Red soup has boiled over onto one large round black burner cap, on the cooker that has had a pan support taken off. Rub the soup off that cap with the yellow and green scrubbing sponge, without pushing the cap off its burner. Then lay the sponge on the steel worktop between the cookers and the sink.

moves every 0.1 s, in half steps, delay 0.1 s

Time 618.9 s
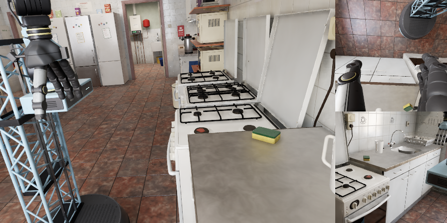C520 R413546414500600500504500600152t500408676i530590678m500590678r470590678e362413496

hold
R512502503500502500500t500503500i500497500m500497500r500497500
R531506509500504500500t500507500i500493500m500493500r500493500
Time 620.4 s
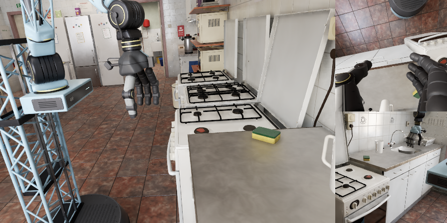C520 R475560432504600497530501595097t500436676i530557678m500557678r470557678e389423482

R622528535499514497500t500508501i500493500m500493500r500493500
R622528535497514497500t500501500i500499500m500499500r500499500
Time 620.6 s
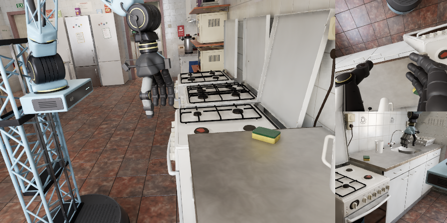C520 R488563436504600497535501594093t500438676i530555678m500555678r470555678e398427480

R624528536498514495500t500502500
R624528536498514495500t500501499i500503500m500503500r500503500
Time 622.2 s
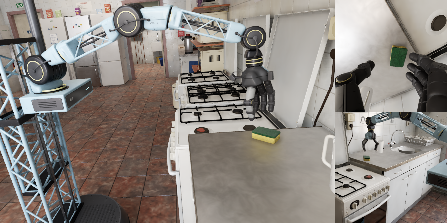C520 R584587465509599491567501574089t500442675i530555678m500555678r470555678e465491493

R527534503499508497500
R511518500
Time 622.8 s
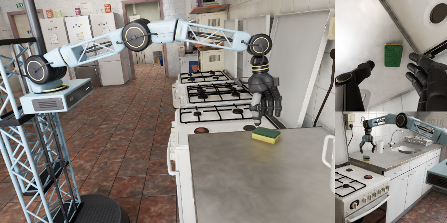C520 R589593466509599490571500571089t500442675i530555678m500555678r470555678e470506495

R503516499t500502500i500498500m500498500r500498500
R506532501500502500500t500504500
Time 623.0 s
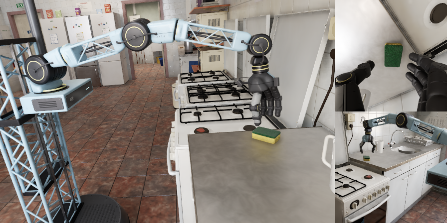C520 R589593466510599490571500571089t500442675i530555678m500555678r470555678e470505495

R509550500t500502500
R512554499t500504500i500498500m500498500r500498500
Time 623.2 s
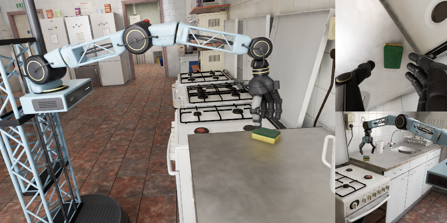C520 R590597466509599490571500570086t500444675i530554678m500554678r470554678e471508495

R509552500t500500501i500499500m500499500r500499500
R507544499499502497500
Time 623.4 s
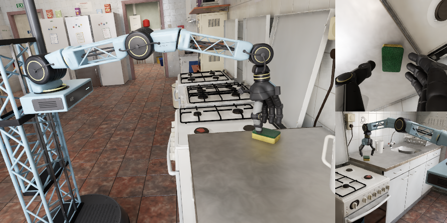C520 R591603466509599490571500570084t500446676i530553678m500553678r470553678e472514496

R505532498t500499500
R503520497
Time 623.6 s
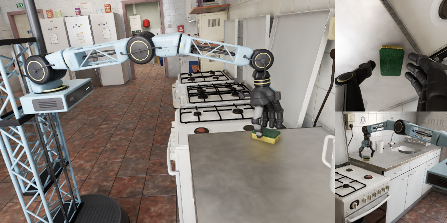C520 R592607466510599490572500569085t500445676i530553678m500553678r470553678e473518496

hold
R500504500
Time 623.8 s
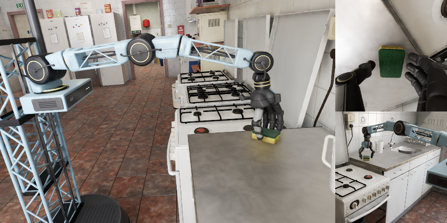C520 R592609465510599490572500569085t500445676i530553678m500553678r470553678e473520496

hold
hold
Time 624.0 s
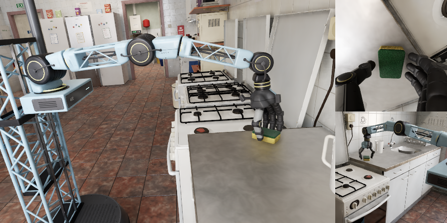C520 R592609465510599490572500569085t500445676i530553678m500553678r470553678e473520496

Rt500502500i500498500m500498500r500498500
R500500500t500505500i500495500m500495500r500495500
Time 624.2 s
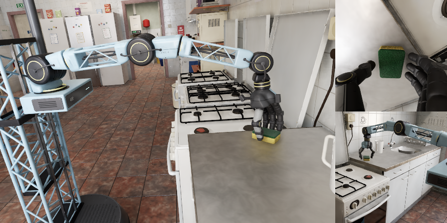C520 R592609465510599490572500569085t500445676i530553678m500553678r470553678e473520496

Rt500509500i500491500m500491500r500491500
Rt500511500i500489500m500489500r500489500
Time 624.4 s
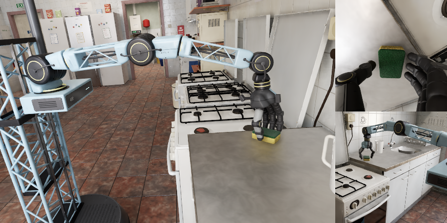C520 R592609465510599490572500569079t500447676i530550678m500550678r470550678e473520496

Rt500512500i500489500m500489500r500489500
Rt500512500i500489500m500489500r500489500
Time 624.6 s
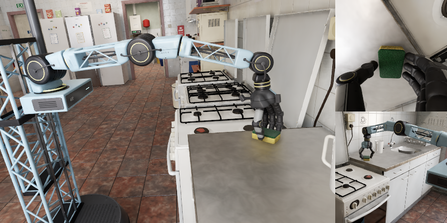C520 R592609465510599490572500569066t500454676i530543678m500543678r470543678e473520496

Rt500502500i500499500m500499500r500499500
Rt500511498i500494499m500494499r500494499
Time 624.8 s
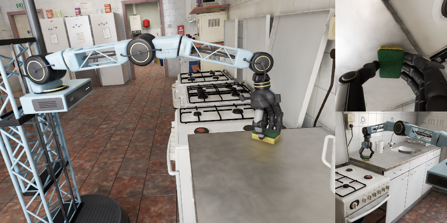C520 R592609465510599490572500569056t500459676i530538678m500538678r470538678e473520496

Rt500520495i500489498m500490498r500490498
Rt500524494i500487498m500487498r500487498
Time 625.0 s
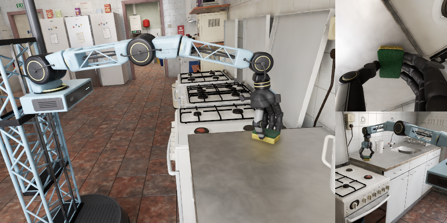C520 R592609465510599490572500569053t500461675i530537678m500537678r470537678e473520496

R500498500t500521494i500487498m500488498r500488498
R499484502t500515496m500489498r500490498
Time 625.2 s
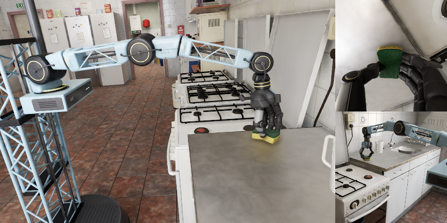C520 R592609465510599490572500569037t500471673i530532677m500532677r470531677e473520496

R495468506t500507499i500492499m500492499r500494499
R484454517t500503501i500495500m500495500r500496500e489426495
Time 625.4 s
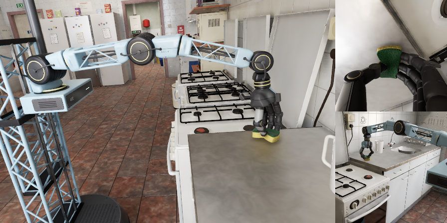C520 R592607466510599490572500569030t500475673i530529677m500529677r470527676e473519496

R472450529t500499501i500497500m500497500r500499501
R459460543t500500501i500498500m500498500
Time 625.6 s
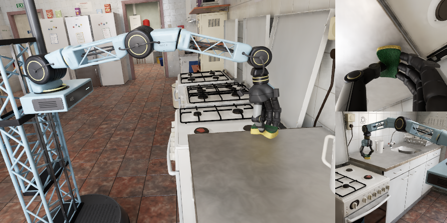C520 R590603468510599490572500569033t500472675i530528678m500528678r470527677e472512496

R449476554t500501500
R442488561t500501500i500498500m500498500r500499500
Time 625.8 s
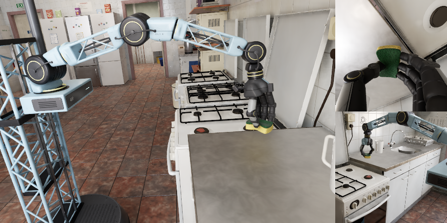C520 R585599472511599490572500569036t500469676i530529678m500529678r470528678e469500496

R431494570m500498500
R420498580501500503500t500502500i500498500m500498500
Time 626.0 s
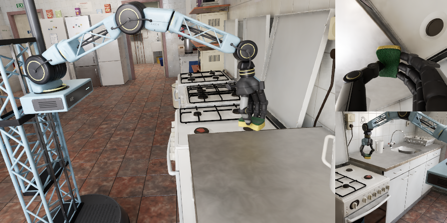C520 R579598479511599489572499569038t500467676i530529678m500529678r470529678e466489498

R414502589m500498500r500499500
R413504590
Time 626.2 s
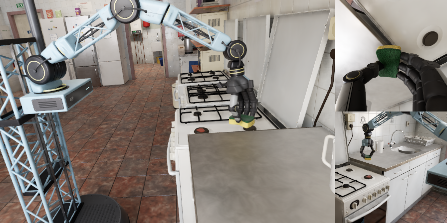C520 R571598487511599490572500569040t500466676i530530679m500530678r470529678e462478502

R412504590t500503499i500498499
R412502590
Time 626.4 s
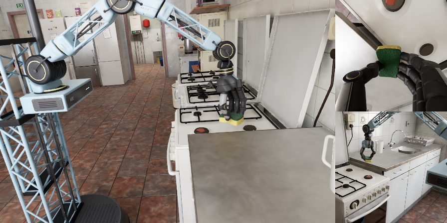C520 R562599496511599490572500569041t500466677i530530679m500530679r470529678e458470506

R413502590501498503500
R413504590m500498499
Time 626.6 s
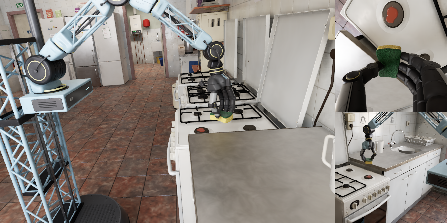C520 R553599506511599490572500570042t500465677i530531678m500530679r470529678e454462511

R417520588
R422538581
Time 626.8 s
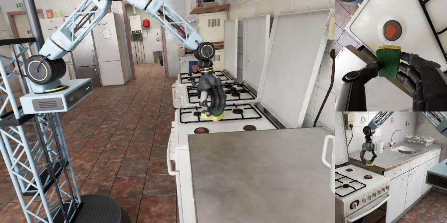C520 R544600515510599490571500570042t500465677i530531678m500530678r470529678e450456516

R442564560
R467578534
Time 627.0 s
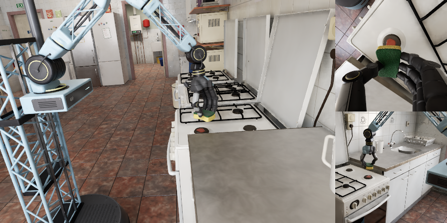C520 R536604523510599490571500570042t500465677i530531678m500530678r470529678e448453521

R487578514
R497566503
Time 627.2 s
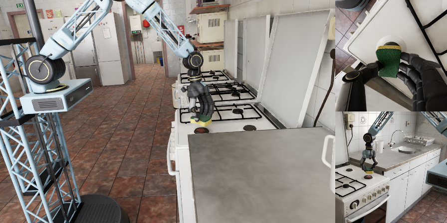C520 R533613526510599490571500570042t500465677i530531678m500530678r470529678e450456524

R499544502
R498528499
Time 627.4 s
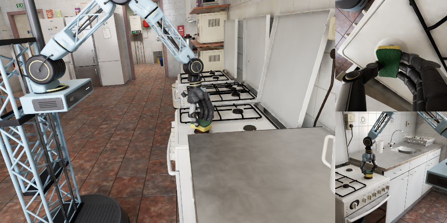C520 R533619526509599490571500570042t500465677i530531678m500530678r470529678e453460525

R500512500
R500504500
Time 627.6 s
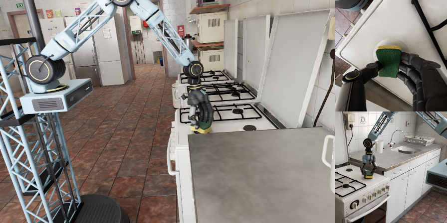C520 R533622526509599490571500570042t500465677i530531678m500530678r470529678e454462526

hold
hold
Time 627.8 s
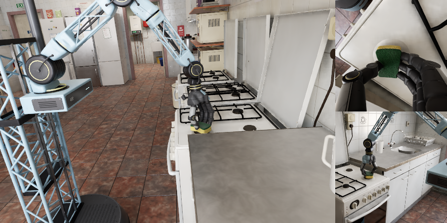C520 R533622526509599490571500570043t500465677i530531678m500530678r470529678e455462526

R496502494
R488504482
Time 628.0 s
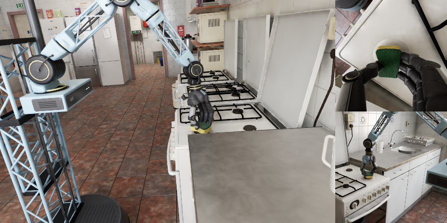C520 R533622526510599490571500570043t500465677i530531678m500530678r470529678e455462526

R494506473
R518506475
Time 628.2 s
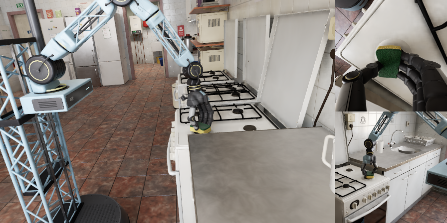C520 R532622524510599490571500570043t500465677i530531678m500531678r470529678e454462525

R538506493
R539502520
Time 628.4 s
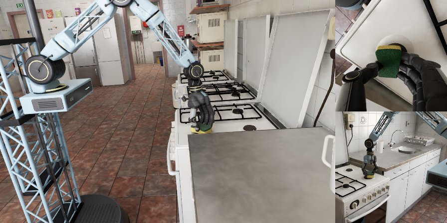C520 R534622522509599490571500570043t500464677i530531678m500530678r470529678e455463523

R522500543
R498502554
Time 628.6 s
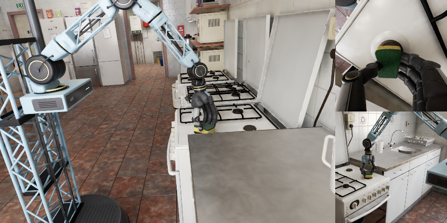C520 R538622524509599490571500570043t500464677i530531678m500530678r470529678e456465523

R475502546
R455500526
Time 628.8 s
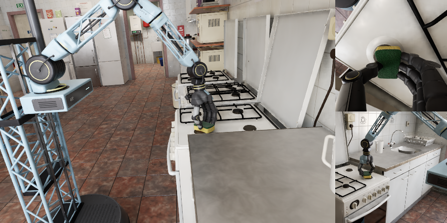C520 R537623529509599490571500570043t500464677i530531678m500530678r470529678e457465527

R448502499
R456502471
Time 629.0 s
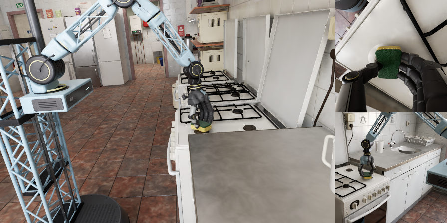C520 R532623531510599490571500570043t500464677i530531678m500531678r470530678e455463529

R476502452
R502502446
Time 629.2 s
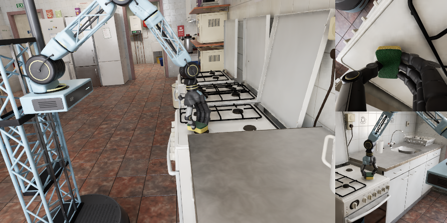C520 R528623528510599490571500570043t500464677i530531678m500531678r470530678e453461528

R527502455
R546502475
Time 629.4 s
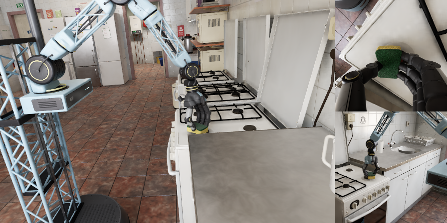C520 R529622523510599490571500570043t500464677i530531678m500531678r470530678e453460525

R550502501
R544502529
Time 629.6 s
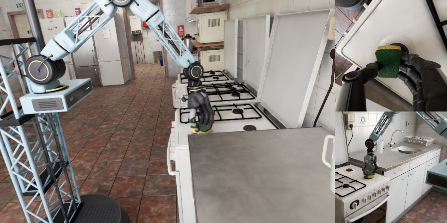C520 R534623521509599490571500570043t500464677i530531678m500531678r470530678e455462522

R525502546
R499502552
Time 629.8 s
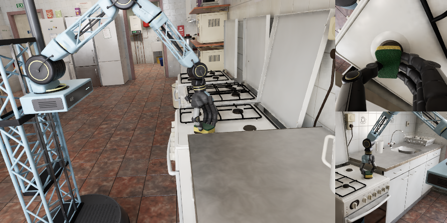C520 R538623524509599490571500570043t500464677i530531678m500531678r470530678e457465523

R474502543
R455500526
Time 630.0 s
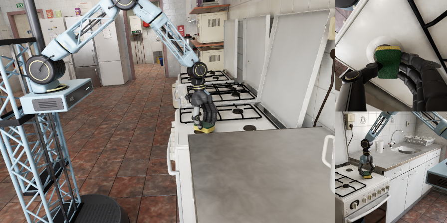C520 R537623529509599490571500570043t500464677i530531678m500531678r470530678e457465526

R449502501
R457502474
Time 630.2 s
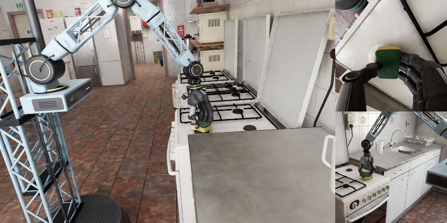C520 R532623531510599490571500570043t500464677i530531678m500531678r470530678e455463529

R475502454
R500502445
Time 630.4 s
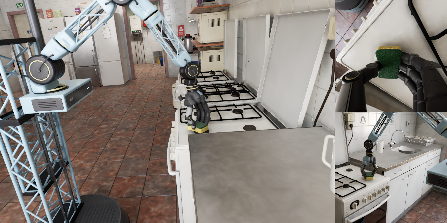C520 R528623528510599490571500570043t500464677i530531678m500531678r470530678e454461529

R526502457
R543502482
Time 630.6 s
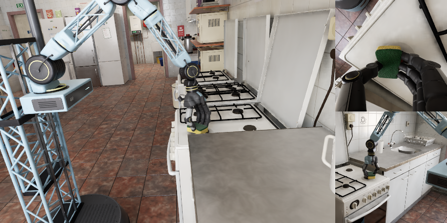C520 R529623523510599490571500570043t500464677i530531678m500531678r470530678e453460525

R540502503
R524502506
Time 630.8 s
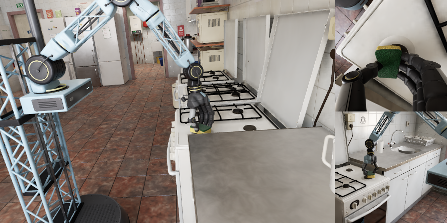C520 R533623522509599490571500570043t500464677i530531678m500531678r470530678e455462523

hold
hold
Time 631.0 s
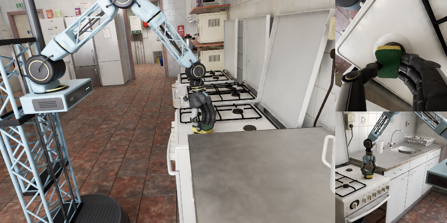C520 R535623522509599490571500570043t500464677i530531678m500531678r470530678e456464523

R502502501
R500492500
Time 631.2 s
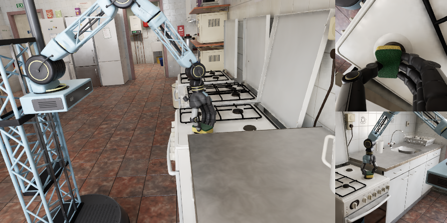C520 R535623522509599490571500570043t500464677i530531678m500531678r470530678e456464523

R500474500
R503452499
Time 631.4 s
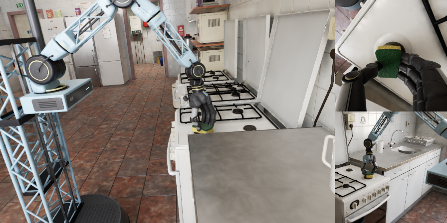C520 R535622522509599490571500570043t500464677i530531678m500531678r470530678e456463523

R503432497
R509420484
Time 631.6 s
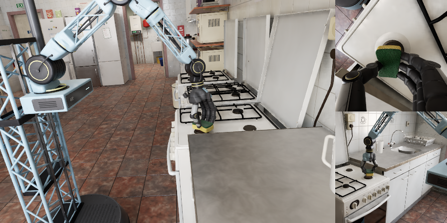C520 R535616522510599490571500570043t500464677i530531678m500531678r470530678e454461523

R522414462
R535426437
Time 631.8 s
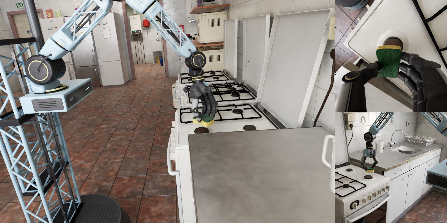C520 R536608520510599490571500570043t500464677i530531678m500531678r470530678e450456521

R547454414
R554478404
